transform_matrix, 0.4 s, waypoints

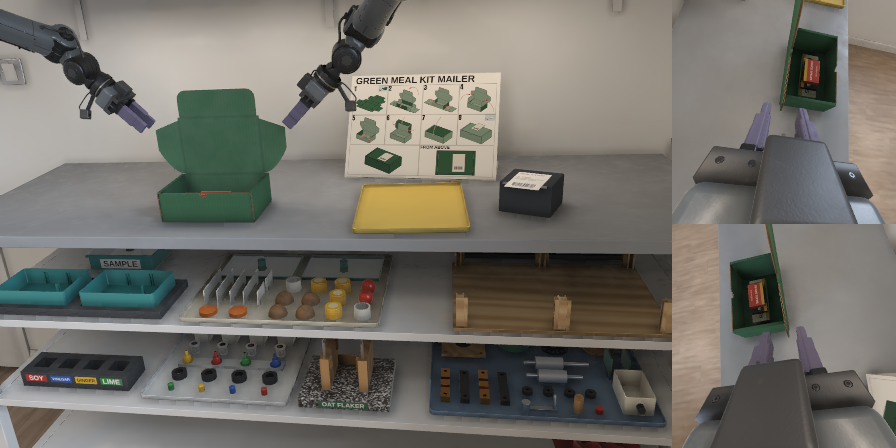R 378 -208 214, 1 71 -71, 100 -1 0, 36. L 382 185 214, -1 -71 -71, -100 1 0, 37. Base. Camera -1118 -590 534, 91 18 -36, 16 -98 -6
right matrix: 0.005 1.000 0.007 0.378 0.709 -0.008 0.705 -0.208 0.705 0.002 -0.709 0.214; gripper: 0.036
left matrix: -0.012 -1.000 -0.008 0.382 -0.706 0.014 -0.708 0.185 0.708 -0.003 -0.706 0.214; gripper: 0.037
base: 0.000 0.000 0.000

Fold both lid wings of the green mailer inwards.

right matrix: 0.005 1.000 0.006 0.384 0.709 -0.008 0.705 -0.206 0.705 0.001 -0.709 0.217
left matrix: -0.011 -1.000 -0.007 0.388 -0.706 0.012 -0.708 0.179 0.708 -0.003 -0.706 0.217
